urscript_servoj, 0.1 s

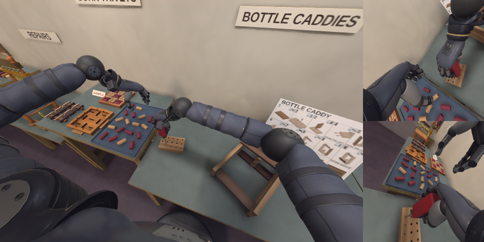R joints 76 -6 -87 78 69 -52 14, 452 253 200, -2 7 -100, 30 95 6, 32, tips -6 22 121, 22 66 124, 5 73 125, -12 72 122, -27 68 109. L joints 86 87 -77 115 94 -61 0, 471 359 313, 0 -1 -100, -88 48 0, 59, tips 15 -10 124, 21 -83 125, 4 -83 125, -13 -83 121, -27 -86 109. Torso joints 762. Base. Head 20 47. Camera 124 27 673, 64 23 -73, 34 -94 0
servoj([1.3245, -0.1074, -1.5154, 1.3611, 1.1999, -0.9043, 0.2421]) # right
rq_move(170) # right
set_thumb([-0.006, 0.022, 0.121]) # right
set_index([0.022, 0.066, 0.124]) # right
set_middle([0.005, 0.073, 0.125]) # right
set_ring([-0.012, 0.072, 0.122]) # right
set_little([-0.027, 0.068, 0.109]) # right
servoj([1.4995, 1.5146, -1.3508, 2.0077, 1.6422, -1.0597, -0.0080]) # left
rq_move(100) # left
set_thumb([0.015, -0.010, 0.124]) # left
set_index([0.021, -0.083, 0.125]) # left
set_middle([0.004, -0.083, 0.125]) # left
set_ring([-0.013, -0.083, 0.121]) # left
set_little([-0.027, -0.086, 0.109]) # left
set_torso([0.762])
set_base([0.000, 0.000, 0.0000])
set_head([0.3462, 0.8202])

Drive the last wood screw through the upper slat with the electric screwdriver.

servoj([1.3112, -0.1102, -1.5224, 1.3460, 1.2021, -0.8987, 0.2314]) # right
rq_move(211) # right
set_thumb([0.008, 0.054, 0.112]) # right
set_index([0.021, 0.050, 0.118]) # right
set_middle([0.005, 0.059, 0.120]) # right
set_ring([-0.011, 0.070, 0.121]) # right
set_little([-0.027, 0.069, 0.109]) # right
servoj([1.4988, 1.5121, -1.3513, 2.0024, 1.6437, -1.0599, -0.0110]) # left
rq_move(99) # left
set_thumb([0.016, -0.009, 0.124]) # left
set_middle([0.004, -0.084, 0.125]) # left
set_ring([-0.013, -0.084, 0.121]) # left
set_little([-0.028, -0.086, 0.109]) # left
set_base([0.000, 0.000, 0.0001])
